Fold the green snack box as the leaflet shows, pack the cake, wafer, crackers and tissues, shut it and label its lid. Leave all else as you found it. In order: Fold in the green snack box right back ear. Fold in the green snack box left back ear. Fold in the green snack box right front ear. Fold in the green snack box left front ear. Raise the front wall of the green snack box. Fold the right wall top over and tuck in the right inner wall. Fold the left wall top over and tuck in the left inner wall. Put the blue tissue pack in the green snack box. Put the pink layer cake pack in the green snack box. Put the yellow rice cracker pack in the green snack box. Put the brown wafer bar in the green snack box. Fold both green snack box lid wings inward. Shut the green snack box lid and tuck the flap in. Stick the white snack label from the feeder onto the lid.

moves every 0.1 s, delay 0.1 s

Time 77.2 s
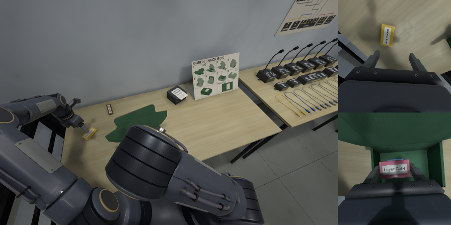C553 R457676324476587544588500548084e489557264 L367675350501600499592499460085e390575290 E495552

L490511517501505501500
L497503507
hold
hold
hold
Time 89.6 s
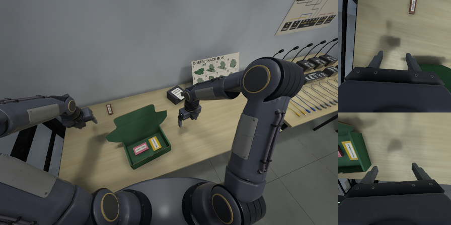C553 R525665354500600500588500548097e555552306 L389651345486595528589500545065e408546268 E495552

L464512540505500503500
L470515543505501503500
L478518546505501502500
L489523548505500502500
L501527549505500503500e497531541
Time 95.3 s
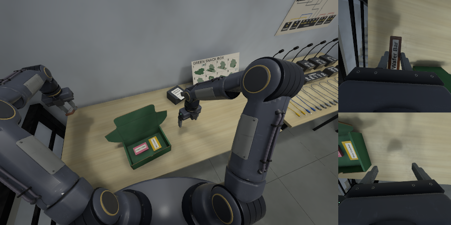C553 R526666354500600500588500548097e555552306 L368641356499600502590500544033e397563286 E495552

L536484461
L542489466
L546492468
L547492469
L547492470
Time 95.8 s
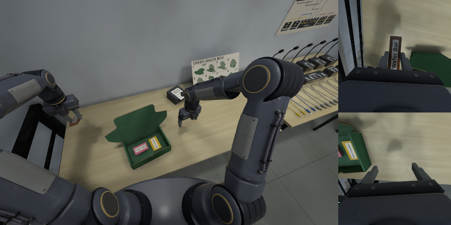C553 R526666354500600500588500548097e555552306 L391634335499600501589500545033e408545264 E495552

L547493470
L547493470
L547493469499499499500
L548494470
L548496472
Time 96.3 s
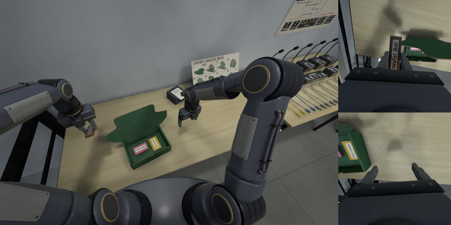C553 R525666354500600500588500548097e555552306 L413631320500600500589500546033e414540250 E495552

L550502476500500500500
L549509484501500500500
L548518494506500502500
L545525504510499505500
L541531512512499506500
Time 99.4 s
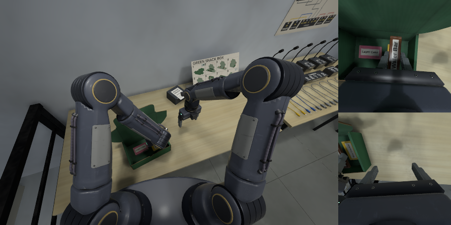C553 R525666354500600500588500548097e555552306 L475686338476587544588500547033e453568313 E495552

L499525500
L500519499
L500511499500500500516
L500505499
hold
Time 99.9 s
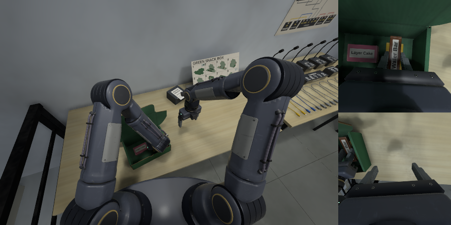C553 R525666354499600500588500548097e555552306 L474697338476587544588500547033e456575317 E495552

hold
hold
hold
R502491505500495500460 L500487497
R506483511501490501460 L502474495
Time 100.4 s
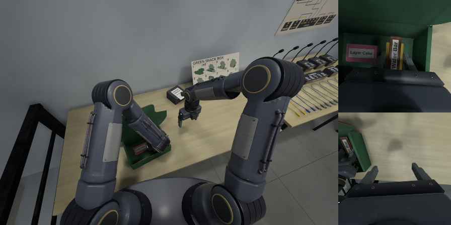C553 R525665354500600500587500549097e555552306 L474696338476587544588501547049e456575317 E495552

R509476516501486502460 L503462493
R509473519501483502500 L503456493500501500487
R509471520501482502500 L500456495499505500500
R510471520501482502460 L496458496498511501500
R510472519501482502463 L493461498497515502500
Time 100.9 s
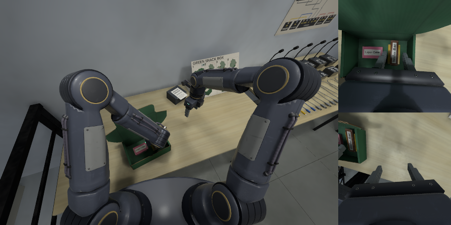C553 R530651364496600501569502572066e561552304 L475675336479587545591501542038e448559306 E495552

R510472520501482502500 L492462499496516502500
R509471520501482502500 L492463499496517502500
R509472520501482502500 L492462499496518502500
R510472519501482502500 L492462499496518502500
R510472519502482502500 L492462499497518502500
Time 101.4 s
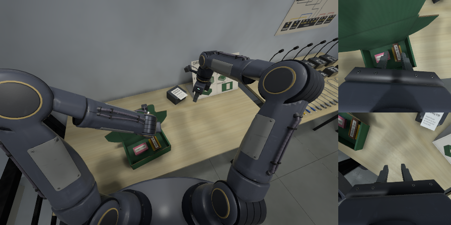C553 R536636376491600500540503592036e566554305 L471654335490590543599506511036e431545286 E495552

R510471519502482502500 L491463499497518502500
R510471520501482502500 L491462499496518502500
R510471520501482502500 L491464501496518502500
R510473519501483502500 L490467503496518502500
R508476517501485501500 L488470505496518503500
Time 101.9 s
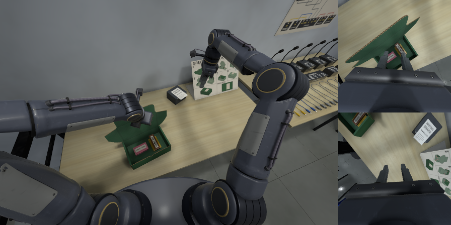C553 R543619388487599498503502600036e567561312 L466632336502592538596509473036e417540263 E495552

R506481513501488501500 L487473508497518503500
R503489507501493501500 L486477511497518502500
L484480513496518502500
L482483516496518502500
L480486520497518502500
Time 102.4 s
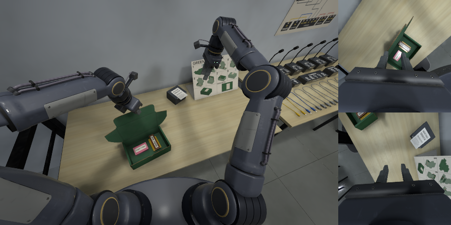C553 R544614392486599498492501600036e565564316 L459620342509595530583510445036e415541260 E495552

L479490523497518502500
L478494524496518502500
L477496526496518502500e488515530
L476496528497518502500e488518532
L476497528497517503500e491519532
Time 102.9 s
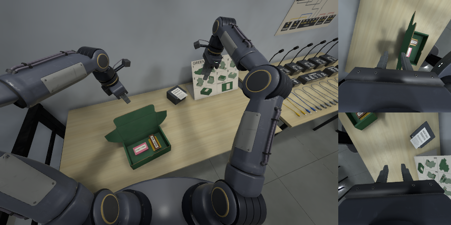C553 R544614392486599498492501600036e565564316 L445616357515597518557506418036e409548274 E495552

L476496528497517503500
L477496528497517502500
L476497528497518502500
L476497528497518502500
L476497528497517502500
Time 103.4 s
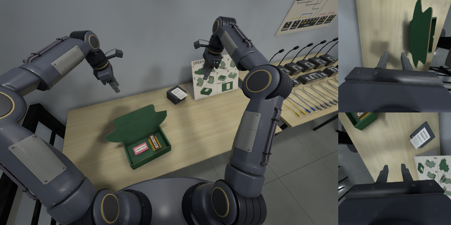C553 R544613392486599498492501600036e565564316 L432614373516599506526502403036e407560292 E495552

L479497524497515502500
L484497518498512502500
L491498509
L498499502500502501500
hold
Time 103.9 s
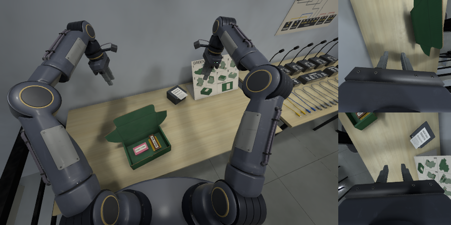C553 R544613392486599498492501600036e565564315 L425613382514599500509499400036e411568304 E495552

hold
L500500499
hold
hold
R501499498 L501499498
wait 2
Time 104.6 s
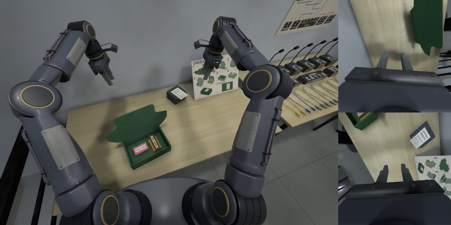C553 R545613392486599498492501600036e565564316 L425613382514599500508499400036e412568304 E495552

hold
L500500498 B498499504
B492494515
R500499497 B484487531
B477481545
B471477557
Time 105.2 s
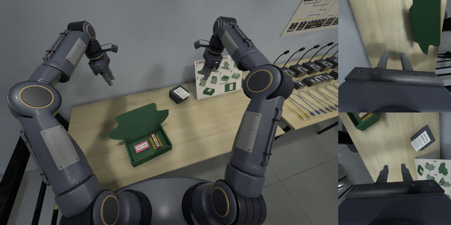C553 R545613391486599498492501600036e565563314 L425614381514599500508499400036e412568299 E495552

B468474564
B466472568
B467472567
B470475562
B474479553
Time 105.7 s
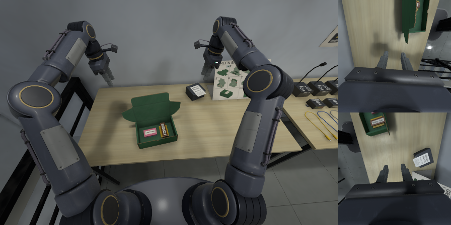C553 R545613392486599498492501600036e565564316 L425613382514599500508499400036e411568304 E495552

B481485538
B489491522
hold
hold
hold
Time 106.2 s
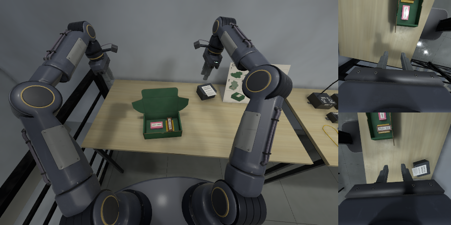C553 R544614392486599498492501600036e565564316 L425614382514599500508499400036e411569305 E495552

hold
hold
hold
hold
hold
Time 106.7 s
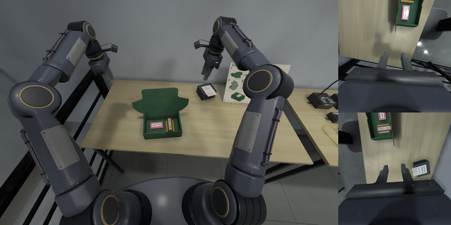C553 R545613392486599498492501600036e565564315 L425613382514599500508499400036e411568304 E495552

R500502498 L500502498
R500507498e499509502 L500507498e501509502
R500513499e498517502 L500513499e502517502
R500518499e499522502 L501518499e501522502
R500523499e500523502 L501523499e500523501
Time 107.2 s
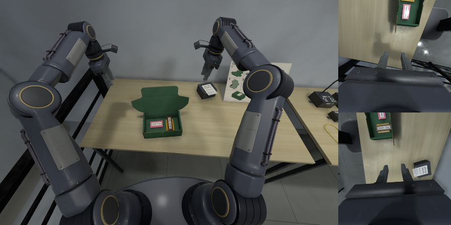C553 R544614392486599498492501600036e565564315 L425614382514599500508499400036e411568304 E495552

R501525498e500523502 L500525498e500523501
R500523498e500523502 L500523498e500523501
R500520498e499523502 L500520499e501523502
R500519499e499523502 L500519499e501523502
R500519499e499522502 L500520499e501522502
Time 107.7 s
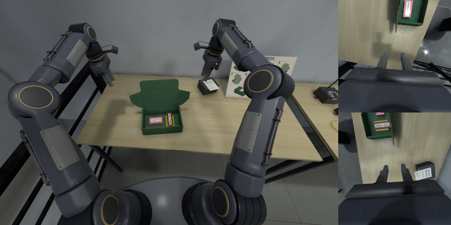C553 R545615392486599498492501600036e566564315 L425615382514599500508499400036e411568304 E495552

R500520499e499522502 L500520499e501521502
R500519498e499521502 L500518499e501521502
R500518498e499521502 L500518498e501521502
R500519499e499522502 L500520498e501522502
R500520499e499522502 L500520499e501522502
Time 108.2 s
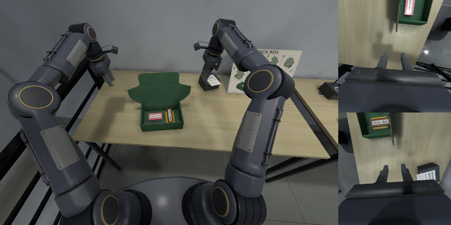C553 R544615392486599498492501600036e566564315 L425615381514599500508499400036e411568304 E495552

R501520499e499522502 L500519499e501522502
R501518499e499522502 L500518499e501522502
R500517499e498522502 L500518499e501521502
R500515498e498521502 L500515499e502521502
R500511498e497519502 L501510498e503518502
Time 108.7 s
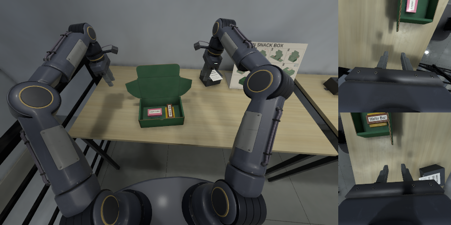C553 R545614392486599498492501600036e565564315 L425614382514599500508499400036e411568304 E495552

L501503498
hold
hold
hold
hold
R488501497 L512501499
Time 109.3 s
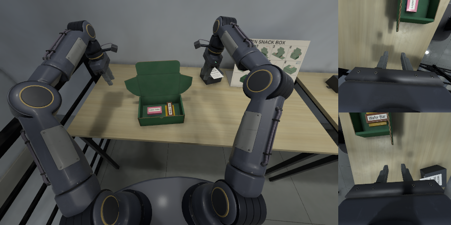C553 R545613392486599498492501600036e565564315 L425613381514599500508499400036e412568304 E495552

R478501496 L522501499
R483500496 L518500499
hold
hold
R500499499
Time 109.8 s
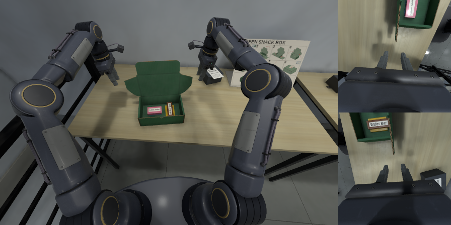C553 R538614391486599498492501600036e563563315 L432614382514599500508499400036e413567304 E495552

R497500499500500500496 L503500499500500500496
R483502498499500499500 L517502501499500500500
R469504497498500499464 L531504503498500500464
R467506497 L533506503
R473506497 L527505501
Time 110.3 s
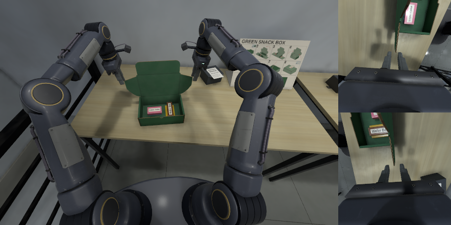C553 R528615390487599496492503600015e558564317 L442615383514599498508497400003e418568307 E495552

R484503497 L517503499
R491501498500500501500 L510502499500500499500
R491501497500502501500 L510502498500498499500
R491501496500505501500 L511502497500495499500
R491500493500511501500 L511502495500489499500
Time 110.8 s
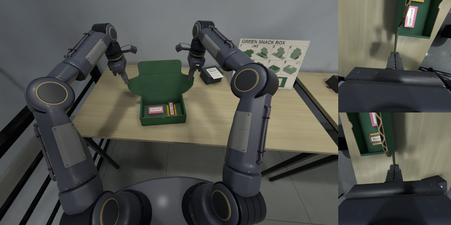C553 R525616390488599497497503600002e557563317 L444616383512599499514497401002e419567307 E495552

R491500490500518501500 L512502493501482499500
R489500487501525501500 L514502490501475499500
R488500485500531501500 L515502488500469499500
R485500485500534500500 L516502488500465499500
R484500485500536500500 L517502488501463499500
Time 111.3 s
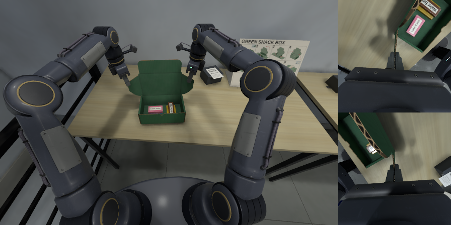C553 R524616384489599504548502588002e558555309 L447616378509599505562498421002e418559300 E495552

R482500485500537500500 L518501489501463499500e505487489
R482499487500537500500 L518501491500463499500e508490493
R483500489501536500500 L518501493501464499500e511490493
R484500490502535501500 L517502493503466500500e512491493
R485501491503533501500 L515503493504468500500
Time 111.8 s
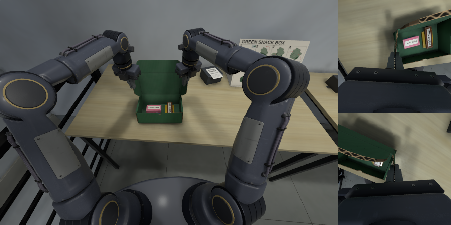C553 R517616379496599512594500535002e552548301 L455616373502599512598500481002e423553294 E495552

R487501491504530501500 L513503494505470499500
R490504489509522502500 L510505492509477499500
R495507486514516503500 L507508487515484500500
R499512482521509504500 L504512481522491501500
R502515479526505503500 L502515480527495502500
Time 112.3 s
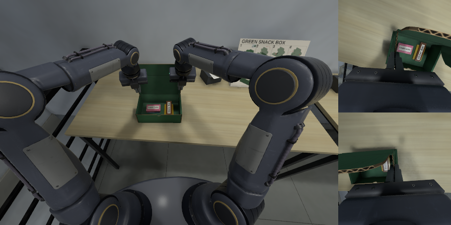C553 R512619373499595531600501499002e551543292 L460619369496595531598498518002e426547286 E495552

R503515481524502503500 L500514482524498502500
R503515486520500502500 L499514486520500502500
R503514489518499501500 L499513488518500503500
R503512490515499501500 L499512490515500503500
R503511492512499501500 L499510492512500502500
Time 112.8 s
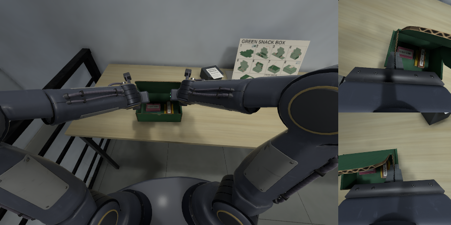C553 R513627365496573569600505500002e551536274 L461627360493573568599495516002e427539269 E495552

R502510494510500500500e478498495 L498509494511500502500
R503510494510500500500e484499501 L499509495510500502500
R503510494511499500500e495502510 L499508495511500502500
R503511495512499500500e500505519 L499510495512500502500
R504514496516499499500e494510531 L498514495515500503500
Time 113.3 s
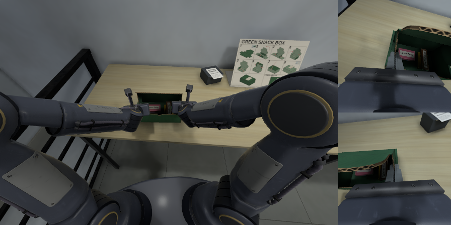C553 R514633362494557582600504504002e545537277 L461633358492557582599496512002e430540274 E495552

R503514496516498499520e490513536 L498513496516501504520
R501507498e498508521 L499505499508501502500
R501499499499500499500e509500501 L499496500499499500500
R502492500494500499500e516496488 L499491499494498499500
R501487497492500499500e519493480 L502488496492500499500
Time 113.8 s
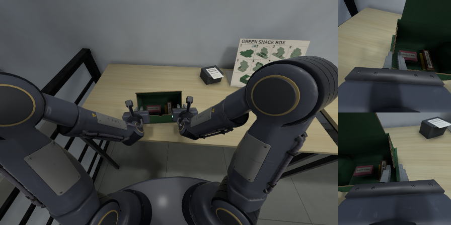C553 R514635361494549587600503506022e547539283 L460635356492549587599498511022e431541278 E495552

R500484490493500499500e519492475 L502485490492500499500
R501482483493500499500e520493471 L502483483493500499500
R502480478493500499500e524494468 L503480478493500499500
R501482479494500500500 L503482479494500500500
R500490488 L502489488496500500500
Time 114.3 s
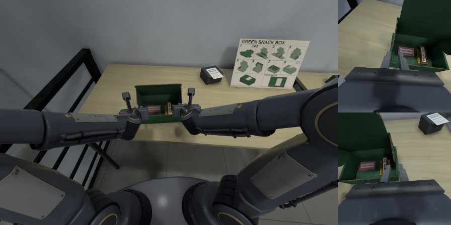C553 R515626353494560580600502506022e559536268 L461626348493560580599498511022e425537261 E495552

R500497497499500500500
L499500500
hold
hold
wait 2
Re493498495
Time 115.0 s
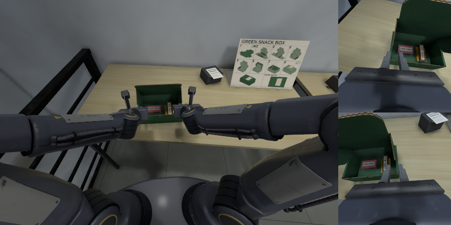C553 R515625352494561579600502506022e560536267 L461625347493561579599498511022e425537259 E495552

Re489497492
Re489497492
R501500499e489498493
Re488498492
Re487498492
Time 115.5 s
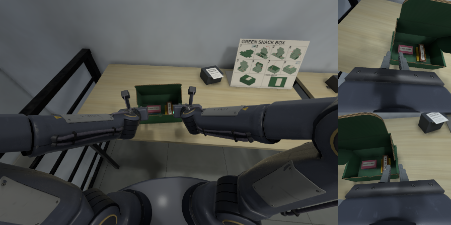C553 R515625352494561579600503506022e555535264 L461625347493561579599498511022e425537259 E495552

R500499499500500500478e486498491 L500499499500500500522
R504498502499497499500e498499494 L498499499497500495500
R510497505499492499500e514501498 L494498499492500488500
R515496506499490499500 L493497498489500484500
R515496507499489498500 L494496498489500484500
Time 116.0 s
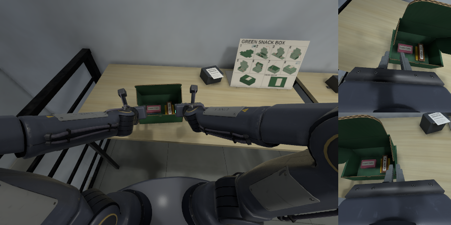C553 R518625354488562578599502513000e556534260 L459625347500568573598487512044e421538254 E495552

R515496510499487498500 L495496500490500485500
R516497511499485498500 L495496501490500486500
R516498511498484498500 L495496500491500487500
R516497512498484498500 L496496499491500486500
R515498515498482497500 L495496500489500484500e491503502
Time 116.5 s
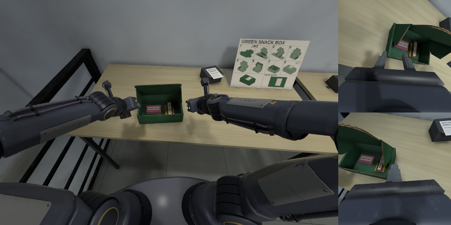C553 R526623360471565570592499540000e562535262 L456623348520578560591463517044e418538250 E495552

R514502519498479497500e481500526 L495495500487501482500e489504507
R513503522498477497500 L494493501486501479500
R510506529498473496500 L495491503484500475500
R505512537497468495500 L495489504481500472500
R499518542496466495500 L494488506480500470500
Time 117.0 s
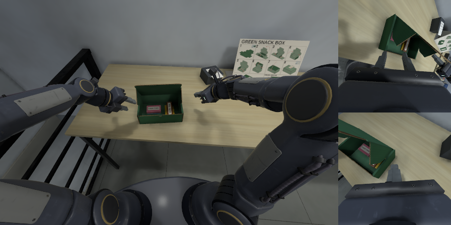C553 R533625371451570552570495571000e552537278 L453620349547578541575440528044e413540255 E495552

R494520541496467496500 L495488506481500471500
R492519538497470497500 L496488506482500474500
R492517533497474497500 L496489506484501477500
R492515528498477497500 L497490506486501479500e481521525
R488515525499479497500 L498489506485500479500e481523524
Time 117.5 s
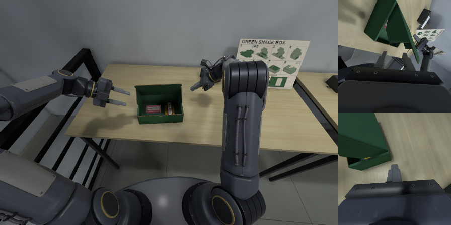C553 R530636394437577509513499599000e545566320 L450613353584552516537424554044e403551273 E495552

R476518517499486498500 L497487509482500475500
R466520508500494500500 L497485513480500471500
R464517502 L496484515479500470500
R470513499 L497485514481500473500
R485506498 L499491508490500485500
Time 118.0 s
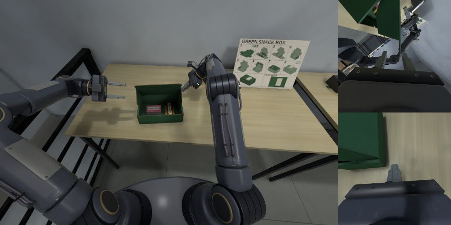C553 R515647400438579497495500600000e539578327 L448605359600508505501439579044e394567287 E495552

L501497502497500495500
hold
hold
R500499500
hold
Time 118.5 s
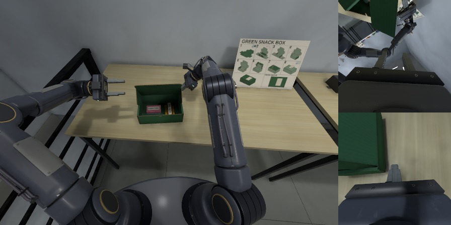C553 R513648400438579497495500600000e538578327 L448604361600500505496444583044e393568288 E495552

hold
L502499499
hold
hold
R500500498 L504499499500500500490
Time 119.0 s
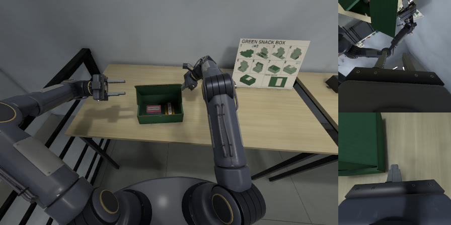C553 R512648400438579497495500600000e538578327 L448604361600500505496444583044e393568288 E495552

R495501492 L520499500
R490502486 L536499500500500500460
R492501484 L542499500500500500463
R498500486 L536499501
R500499491 L522500501
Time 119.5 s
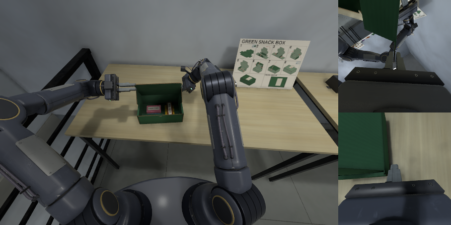C553 R509649394438579497495500600000e536572324 L465604362600500504496444583002e397566291 E495552

L509500499501500501500
L502500498504499501500
R501500499 L501501498507499501500
L501503496515500501500
L501505493524500502500
